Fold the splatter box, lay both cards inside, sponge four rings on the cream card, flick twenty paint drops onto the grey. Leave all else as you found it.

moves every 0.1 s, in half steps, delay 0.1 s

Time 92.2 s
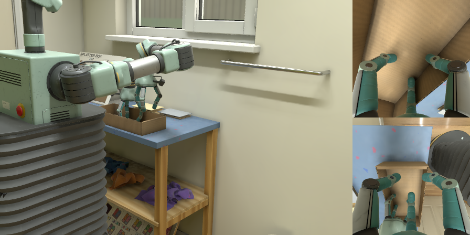C514 R469586630500600500406500467053t500465647i530517647m471517647e502526568 L447611671499600499466500594070t500543646i537478647m463478647e377559674

L513472516
L493440491
L480408479
L481396477500500500500
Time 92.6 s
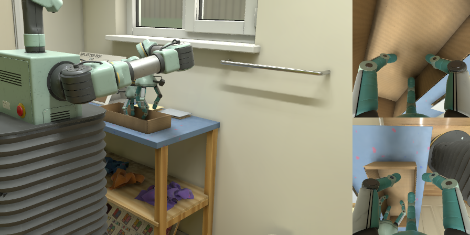C514 R469587630500600500406500467053t500465647i530517647m471517647e502526568 L451608676500600500467500594070t500543646i537478647m463478647e381555673

L484404481
L489430485
L493460491
hold
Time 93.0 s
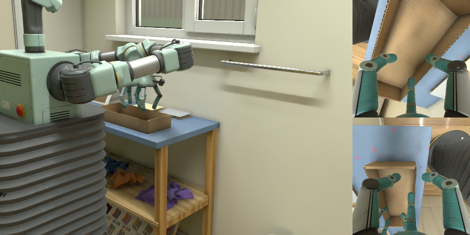C514 R469586630500600500406500467053t500465647i530517647m471517647e503526568 L449592673500600500467500594070t500543646i537478647m463478647e379546675

hold
hold
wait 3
R498496495
hold
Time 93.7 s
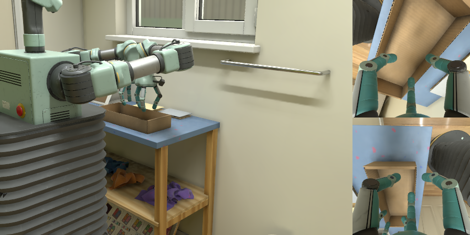C514 R469586630500600500406500467053t500465647i530517647m471517647e503526568 L448590672500600500467500594070t500543646i537478647m463478647e379544675

hold
R499498497
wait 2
B501500496
B504500484
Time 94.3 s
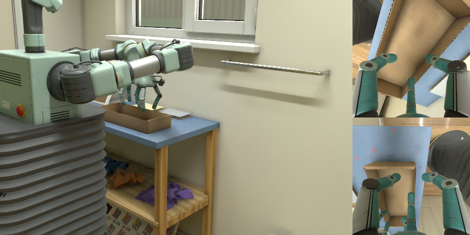C514 R469586630500600500406500467053t500465647i530517647m471517647e503526568 L448590672500600500467500594070t500543646i537478647m463478647e379544675

B509500467
B513499451
B516499440
B517499434
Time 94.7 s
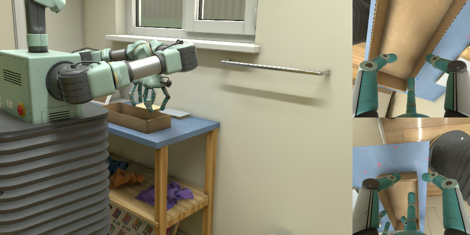C514 R480586623500600499403500477053t500465647i530517647m471517647e506526560 L464590667500600500478500597070t500543646i537478647m463478647e393544677

B517499432
B516499437
B513499447
B510500461
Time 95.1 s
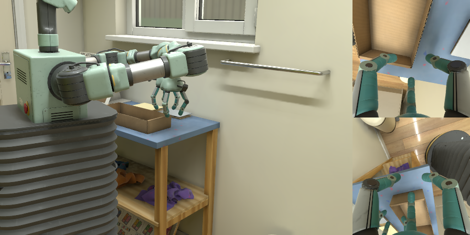C514 R498586607500600500400500496053t500465647i530517647m471517647e512526540 L491590654500600500497500600070t500543646i537478647m463478647e423544677

B506500478
hold
hold
hold
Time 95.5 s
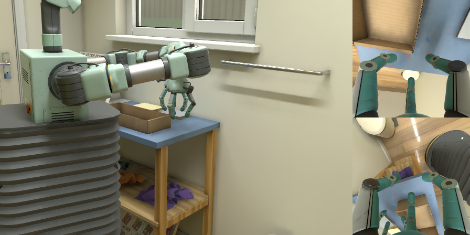C514 R503586602500600500400500502053t500465647i530517647m471517647e513526532 L498590649500600500502500600070t500543646i537478647m463478647e434544675

hold
hold
hold
hold
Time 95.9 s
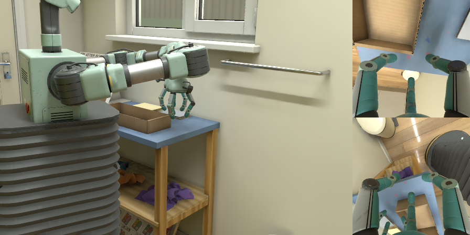C514 R503586602500600500400500502053t500465647i530517647m471517647e513526532 L498590649500600500502500600070t500543646i537478647m463478647e434544675

hold
Li501500500
Lt500510502i509495501m491495501
Lt500533500i529484499m471483499
Lt500553490i545474491m455474491
Lt500554480i545474483m455474483
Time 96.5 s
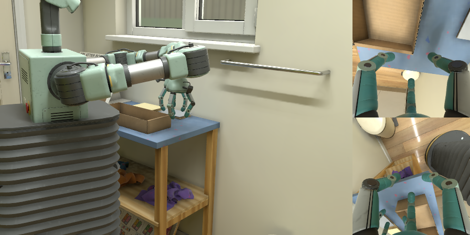C514 R503586602500600500400500502053t500465647i530517647m471517647e513526532 L498590649500600500502500600092t500555648i546473648m454473648e434544675

Lt500534482i534480481m466481481
Lt500516488
hold
Lt500507494
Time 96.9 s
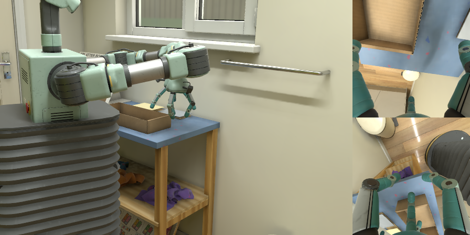C514 R503586602500600500400500502053t500465647i530517647m471517647e513526532 L498590649500600500502500600142t500603633i593446631m407447631e434544675

Lt500502497m499499499
R500498496 L495498502t500496503i496503503m504502503
R504498478500498500500 L484498519500504500500t500487510i488507509m512506509
R513496456500496500500 L467498541500508500500
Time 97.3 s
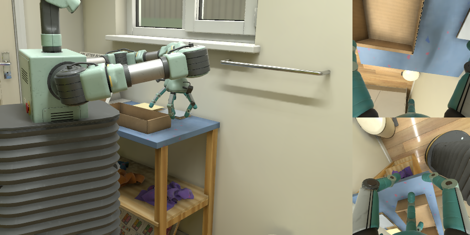C514 R503586602500600500400500502053t500465647i530517647m471517647e513526532 L498590649500600500502500600142t500609628i594446630m405445629e434544676

R524496423500494500500 L446498571500514500500t500488509i489506508m510506507
R531494400500492500500 L429498593500518500500t500488509i491505507m508505506
R535494383500490500500 L420500606500520500500t500489507
R537494377500488500500 L416500611500520500500t500496503m505503504
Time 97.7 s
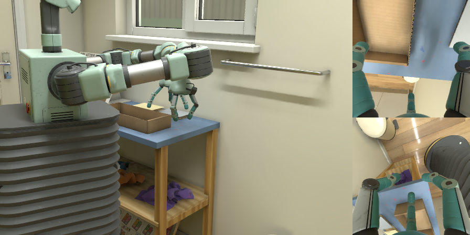C514 R506586592500600500400500499053t500465647i530517647m471517647e514526522 L491591659500600500509500600142t500593640i581453639m418452638e426544682

R539496373500488500500 L415500613500522500500t500497501i495503503m505503503
R539496373500488500500 L414500615499522502500t500499501m505503503
R539496373500488500500 L414500615499522502500t500499500i495503503m504502502
R539494373500488500500 L414500615499522502500t500490503i484509506m515509506
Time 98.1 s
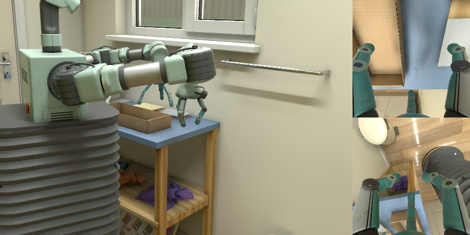C514 R513586572500600500400500492053t500465647i530517647m471517647e514526501 L477591678500600500521500598142t500587644i576456644m424456643e409543692

R541494374498490499500 L414500615500522500500t500499500i498501501m502501501
R538494375498490499500 L414500615500520500500t500489504i487508505m515508506
R538494375498490499500 L412498614500520500500t500505499i508495497m494496498
R538496375500488500500 L413498612500522500500t500504499i507496497
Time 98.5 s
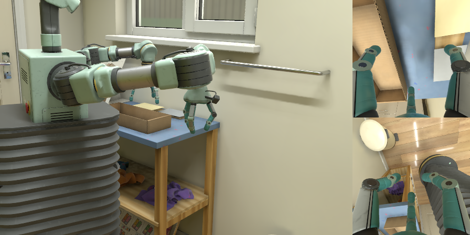C514 R520585551500600500401500486053t500465647i530517647m471517647e509526481 L463592697499600499533501594142t500582646i567461647m432461647e393541696

R538496375500488500500 L418502610500522500500m491495496
R537496379500488500500 L433510605500524500500
R531496398 L470536593499528502500
R524496421498494499500 L510560579499534502500
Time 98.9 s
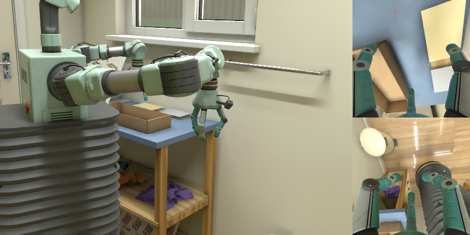C514 R527585530500600501402500479053t500465647i530517647m471517647e502528464 L450592716499600499545501589142t500586645i574457645m427457645e382540698

R515498452497496501500 L532570560500534500500
L536564544500528500500
L524540527503518499500
hold
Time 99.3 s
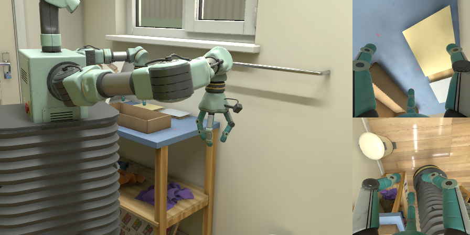C514 R530585520500600500403500476053t500465647i530517647m471517647e498530458 L452603727498600498560503580142t500586645i574457644m426457644e390544697

R496496499
hold
L499498497500500500500
hold
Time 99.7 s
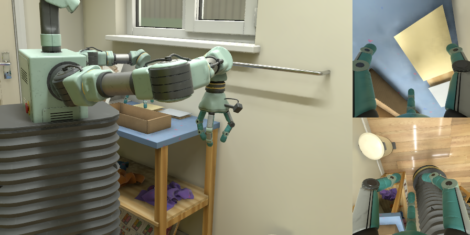C514 R530585520500600500403500476053t500465647i530517647m471517647e497529458 L454605729499600499563502577142t500586645i574457644m426457644e392545697

hold
hold
L496504499
L496512499500502500500
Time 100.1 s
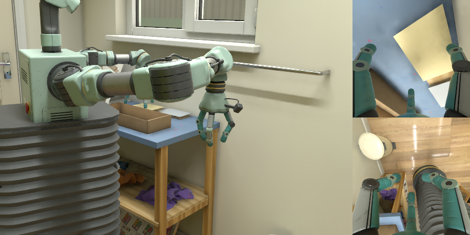C514 R530585520500600500403499476053t500465647i530517647m471517647e498529458 L454605729498600499563502577142t500586645i574457644m426457644e392545697

L497520497
L497520497
L496514494500502500500
L491506490
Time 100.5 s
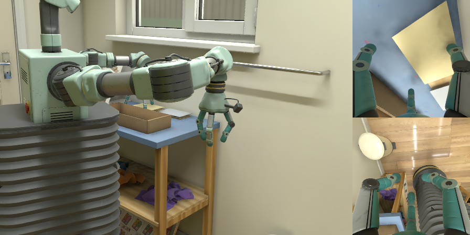C514 R530585520500600500403500476053t500465647i530517647m471517647e498529458 L454609729498600498564502577142t500586645i574457644m426457644e392546697

L490500487
L488500487
hold
L493496495
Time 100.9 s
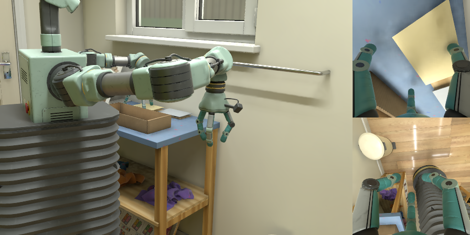C514 R530585520500600500403500476053t500465647i530517647m471517647e498529458 L453609727499600499565502576142t500587644i574457644m426457644e390547697

L498488499t500498501
L503478503t500497501
L513480516
L524486527t500500499
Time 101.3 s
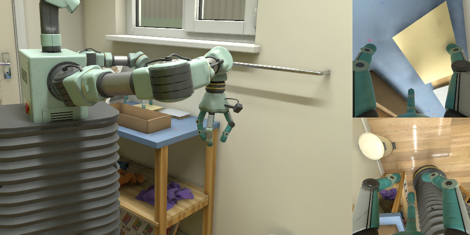C514 R530585520500600500403500476053t500465647i530517647m471517647e498529458 L453607727498600498564502576142t500585645i574457644m426457644e389546697

L526498532t500501500
L525504529
L515514517
L504520506
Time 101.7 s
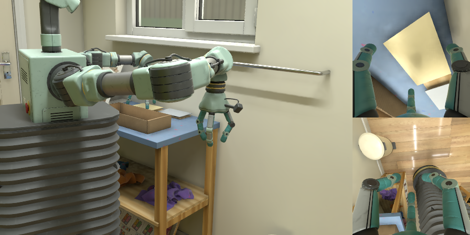C514 R530585520500600500403500476053t500465647i530517647m471517647e498529458 L457607732498600498564503576142t500586645i574457644m426457644e397545695

L498518499
hold
hold
hold
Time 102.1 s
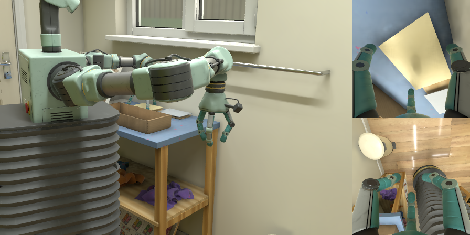C514 R530585520500600500403500476053t500465647i530517647m471517647e498529458 L457610733498600498565502576142t500586645i574457644m426457644e399547695

hold
L496500499t500490502i494504502m505503502
L496502499t500486502i490506502m508505502
Li492505502
Lt500493500i490506501m511507501
Lt500501501i496503502m505503502
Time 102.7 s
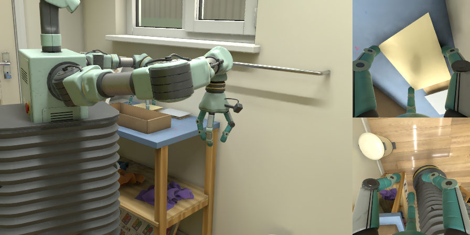C514 R530585520500600500403500476053t500465647i530517647m471517647e498529458 L457611733498600498565502576139t500576646i567461646m432460646e399547695

Lt500495503i491507504m509506504
Lt500489504i487509504m513509504
Lm513509504
Lt500486503i489509502m511509502
